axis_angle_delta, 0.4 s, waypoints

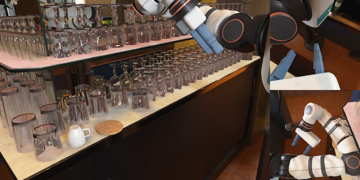R 193 -160 297, -43 49 -76, 60 78 17, 70. Camera 657 175 392, -51 -79 -35, -83 55 -4

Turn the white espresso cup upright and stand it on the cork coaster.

position: 3.5 2.9 0.4; rotation: 0.35 0.74 -0.57 31.3
